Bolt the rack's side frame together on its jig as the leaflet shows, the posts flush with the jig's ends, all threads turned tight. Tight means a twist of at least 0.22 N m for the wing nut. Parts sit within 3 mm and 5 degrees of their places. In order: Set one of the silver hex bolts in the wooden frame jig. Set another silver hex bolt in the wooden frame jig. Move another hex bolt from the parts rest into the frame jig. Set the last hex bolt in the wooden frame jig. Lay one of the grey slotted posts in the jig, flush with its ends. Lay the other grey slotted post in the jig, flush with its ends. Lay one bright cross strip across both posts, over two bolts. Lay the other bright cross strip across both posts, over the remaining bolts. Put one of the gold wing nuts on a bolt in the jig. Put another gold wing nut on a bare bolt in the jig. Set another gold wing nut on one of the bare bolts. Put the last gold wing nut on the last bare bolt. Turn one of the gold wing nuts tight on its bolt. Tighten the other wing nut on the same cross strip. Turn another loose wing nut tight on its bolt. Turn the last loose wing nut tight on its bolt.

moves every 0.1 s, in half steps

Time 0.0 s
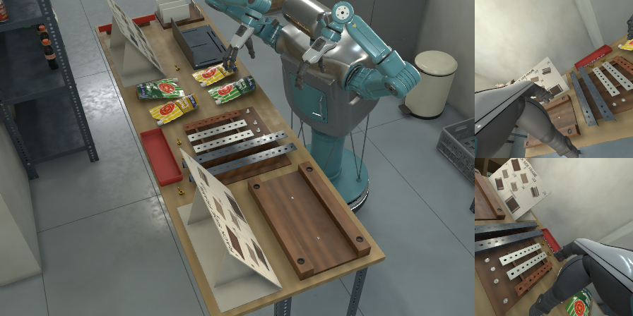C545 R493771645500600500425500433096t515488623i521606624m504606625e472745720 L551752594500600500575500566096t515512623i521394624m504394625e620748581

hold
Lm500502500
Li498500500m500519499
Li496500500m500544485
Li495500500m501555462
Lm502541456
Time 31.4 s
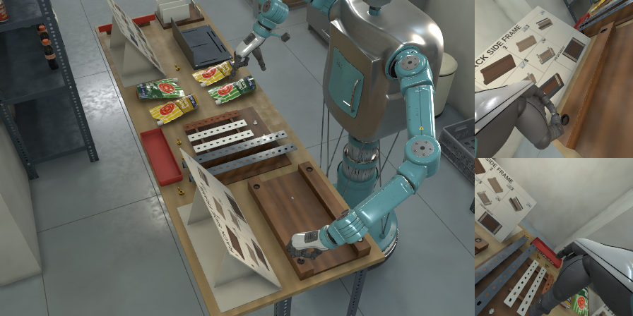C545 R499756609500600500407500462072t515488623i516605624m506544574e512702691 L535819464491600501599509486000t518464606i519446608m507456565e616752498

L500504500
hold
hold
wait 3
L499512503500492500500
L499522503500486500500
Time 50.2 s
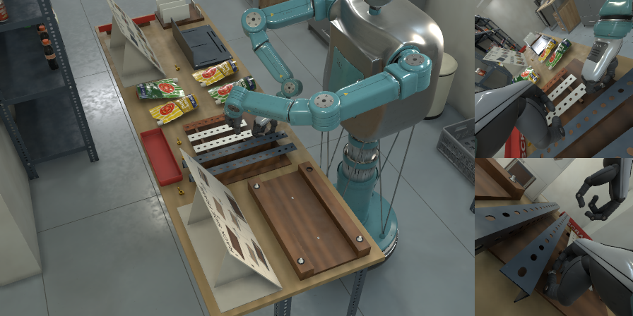C545 R513833611492600497408492461002t517534606i518560608m506543574e506749674 L486806590504599490539490408004t517467607i518439608m506457574e556748544

Ri500495500
Rt500501500i500495500
Rt500498500i500499499
Rt501500499i501498498m500500499
Rt501502498m500500497
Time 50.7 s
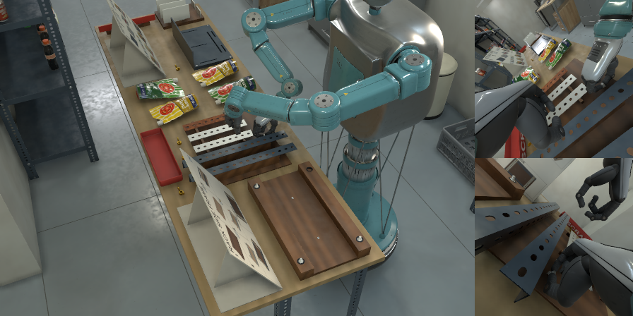C545 R513833611492600497408492461000t517535606i519555608m506543574e506749674 L486806590504599490539490408004t517467607i518439608m506457574e556748544

Rt501504498i501497498
Ri500497499m500500497
Rm500500497
Rm500500497
Rm500500497
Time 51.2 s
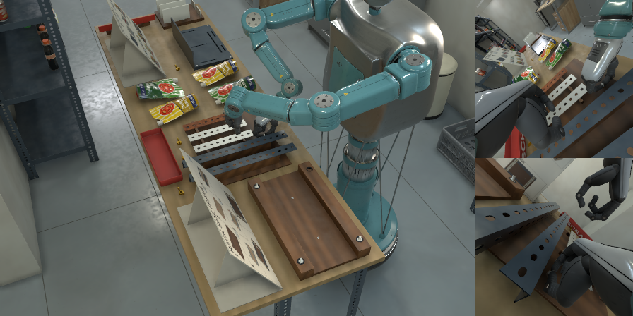C545 R513833611492600497408492461000t518536605i519555608m506543569e506749674 L486806590504599490539490408004t517467607i518439608m506457574e556748544

R500492500i501497499m500500497
R500484500
R500472500500496500500t500503499m500501498
R500462500500490500500
R503444496500480500500
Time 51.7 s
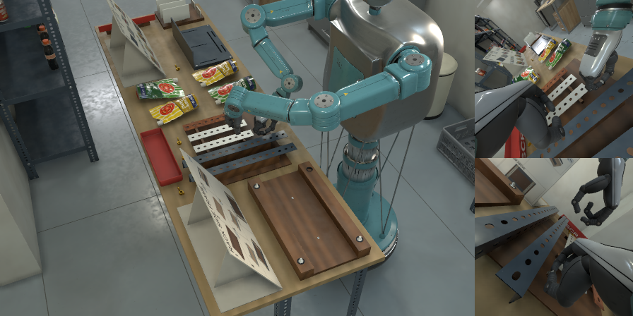C545 R513829611492600497409492459000t518536606i519554608m506544566e505745676 L486806590504599490539490408004t517467607i518439608m506457574e556748544

R508430489500470500500
R524424464500460500500e496434502
R544428438500452500500e500432475
R560446416500450500500e505452450
R567468405500450500500e510472434 L500500500
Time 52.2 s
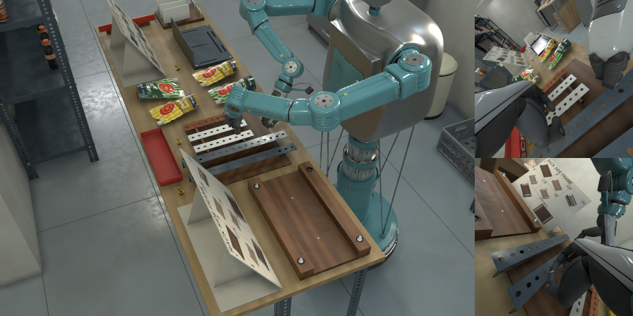C545 R519811602493600494428491431000t518536606i519554608m506545565e505730674 L486806590504599490539490408004t517467607i518439608m506457574e556748544

R569484400500448500500e513494430
R571492399499448498500e517512430
R573500398499448498500e521516428
R571508399499448498500e529508419
R568522403500448500500e533520421
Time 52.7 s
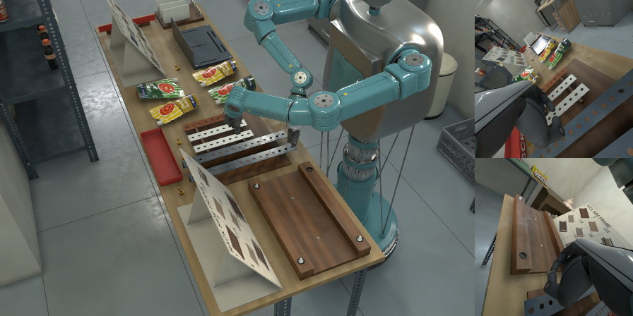C545 R538808575497600492467492406000t518536606i519554608m506545565e510730653 L486806590504599490538490408004t517467607i518439608m506457574e555748544

R561536411500452500500e530550437
R540542443497464499500e517566468
R516542475497476499500e506560494
R502532495499486498500e502542504
R499520498499492498500e499530507
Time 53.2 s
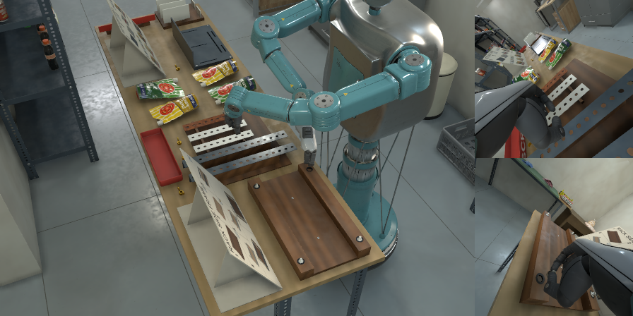C545 R549818560500600492501492400000t518536606i519554608m506545565e515742645 L486806590504599490539490408004t517467607i518439608m506457574e556748544

R500512500e498522508
Re499518507
R498502501500500500500
hold
hold
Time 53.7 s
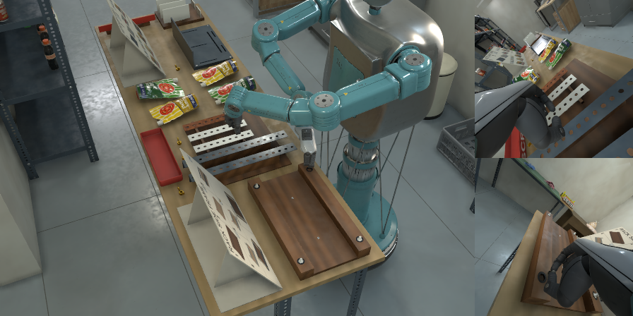C545 R549819559500600491503491400000t518536606i519554608m506545565e514745646 L486806590503599490539490408004t517467607i518439608m506457574e556748544

hold
hold
R504512498500506500500e504530503
R505524497500512500500e508556507
R504526498e508552507
R500518500e506534506
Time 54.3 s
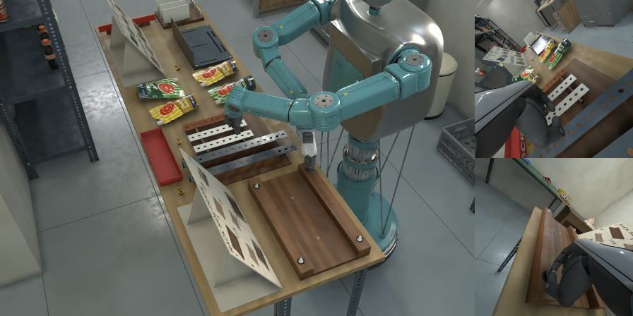C545 R550823559500600491497492400000t518536606i519554608m506545565e516753647 L486806590503599490539490408004t517467607i518439608m506457574e556748544

R500512500e504524507
R500508500e505520504
R500506500e504514503
R500506500
hold
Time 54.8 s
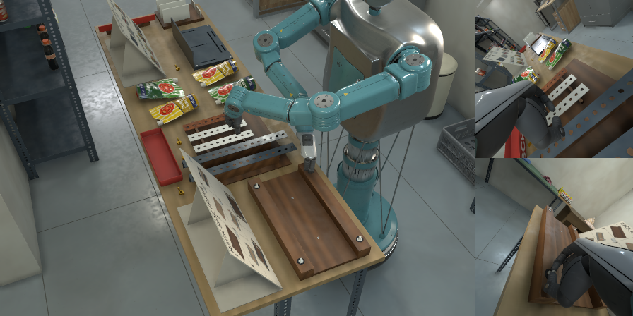C545 R550825559500600491498491400000t518536606i519554608m506545565e516758649 L486806590504599490539490408004t517467607i518439608m506457574e556748544

R500502500
hold
hold
Rt501501500i500498499
Rt500499500i500499500
